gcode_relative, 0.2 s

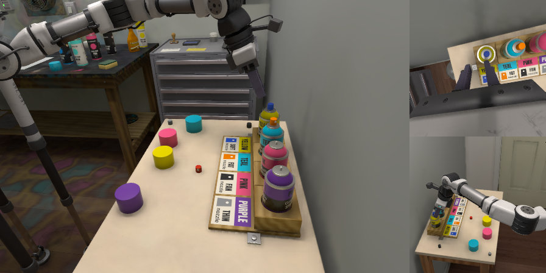R 931 -131 1009, 38 -8 -92, -21 -98 0, 30. Camera 766 -723 1248, 3 85 -52, 100 -6 -6

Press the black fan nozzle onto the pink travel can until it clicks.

G91 G1 X-1.7 Y44.3 Z-16.4 A0.0 B-0.2 C1.6 S30.0
